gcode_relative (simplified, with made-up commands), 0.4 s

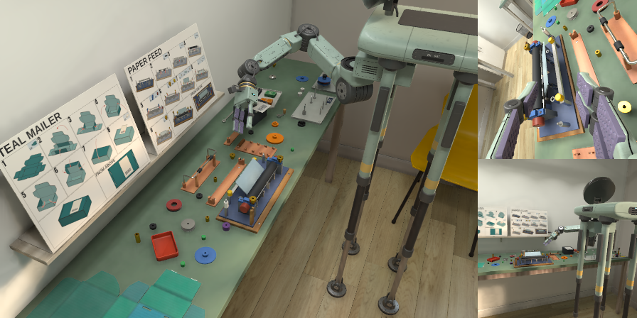R 558 308 952, -28 80 -54, 79 -13 -61, 50. Base. Camera -6 1540 1826, 34 -72 -61, -90 -43 0

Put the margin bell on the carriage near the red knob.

G91 G1 X25.2 Y-110.0 Z-9.5 A-7.3 B-4.2 C1.3 S50.0
